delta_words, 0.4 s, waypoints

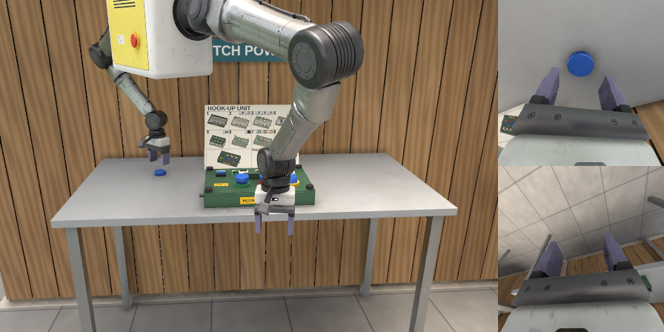R 65 481 920, 0 100 0, -99 0 12, 67. L -382 549 1658, 0 100 0, -79 0 61, 67. Base. Camera 614, 0 33 94, 100 0 0

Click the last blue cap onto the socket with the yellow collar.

R right 0 L down 51 near 3 tipaway 0 B500500500
